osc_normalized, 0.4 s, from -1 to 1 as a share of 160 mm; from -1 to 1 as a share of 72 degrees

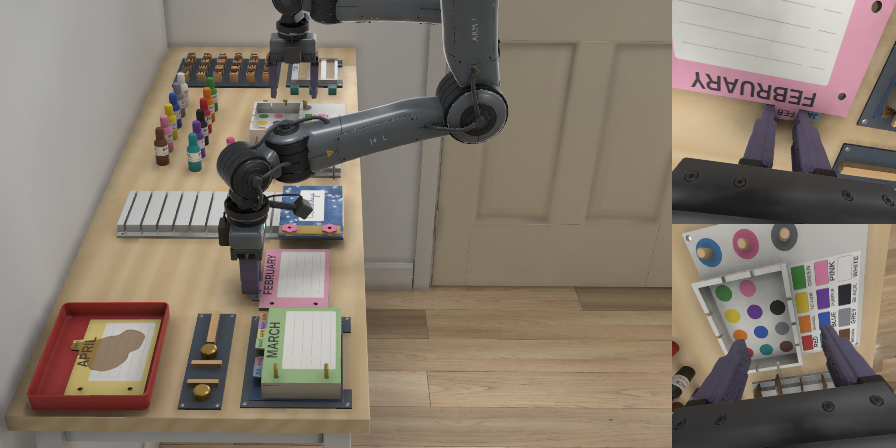R 289 -306 91, 0 4 -100, -100 0 0, 75. L 330 283 15, 0 0 -100, 0 100 0, 21. Base. Camera 184 1458 872, 1 -84 -54, -100 -1 1

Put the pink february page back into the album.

[0.000, 0.000, 0.000, 0.000, 0.000, 0.000, -0.60, 0.002, 0.000, 0.083, 0.000, 0.000, 0.000, 1.00, 0.000, 0.000, 0.000]
